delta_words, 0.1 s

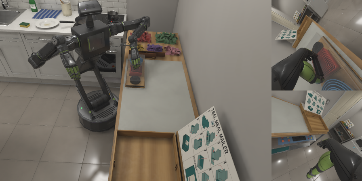R -369 831 1023, 0 100 0, 64 0 -76, 96, tips 15 -12 123, 21 106 124, 4 106 125, -13 107 122, -28 104 102. L 44 1039 1424, 26 96 -3, 5 1 100, 77, tips 12 -3 124, 22 -95 127, 4 -95 125, -12 -92 121, -27 -90 109. Base. Camera 1140, 3 69 72, 100 -5 0

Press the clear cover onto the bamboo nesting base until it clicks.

R near 1 tipaway 0 L right 2 down 3 near 1 tipaway 0 open 5t500504500i500495498m500495500r500495500l500497499 B500500500
